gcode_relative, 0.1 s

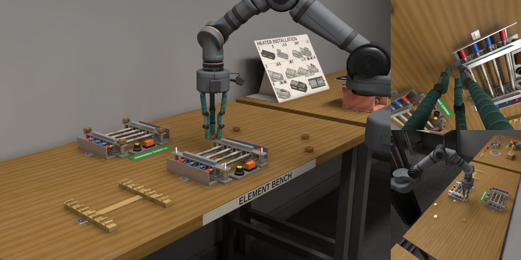R 616 195 60, 0 0 -100, -96 -28 0, 25. Base. Camera -287 1232 487, 66 -70 -29, -73 -68 -1

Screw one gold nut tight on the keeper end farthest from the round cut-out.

G91 G1 X0.6 Y-0.1 Z-0.1 A0.0 B0.1 C-11.6 S19.4
